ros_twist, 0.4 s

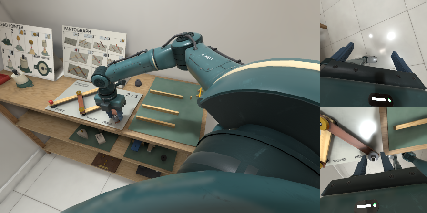R 519 -255 905, -1 0 -100, -90 -44 1, 40. L 200 254 547, -31 47 -82, 92 -6 -39, 110. Base. Head -48 46. Camera 83 -60 1425, 46 -52 -72, -75 -66 0

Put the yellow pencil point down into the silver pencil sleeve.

right_twist: {linear: {x: -0.039, y: -0.025, z: 0.118}, angular: {x: 0.04, y: 0.03, z: 0.31}}
right_gripper: {position: 0.022}
left_twist: {linear: {x: 0.000, y: 0.000, z: 0.000}, angular: {x: 0.00, y: 0.00, z: 0.00}}
left_gripper: {position: 0.110}
cmd_vel: {linear: {x: 0.000, y: 0.000}, angular: {z: 0.000}}
head: {pan: 0.00, tilt: 0.00}
